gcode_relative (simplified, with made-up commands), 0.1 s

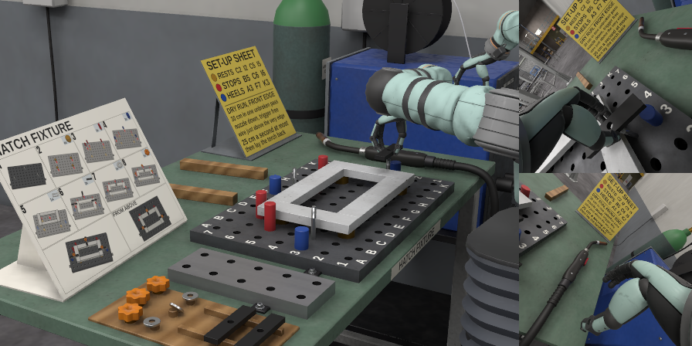R 411 -441 186, 0 0 -100, 100 -8 0, 64, tips 13 1 104, 18 78 105, 3 77 105. L 492 -164 86, 0 0 -100, -99 -12 0, 20, tips 11 -22 104, 16 -55 106, 3 -56 105. Base. Camera -351 1454 623, 58 -75 -32, -79 -61 0

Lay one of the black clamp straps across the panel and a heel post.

T2 G91 G1 X-0.1 Y-0.4 Z-2.6 A0.0 B0.0 C0.0 S5.3
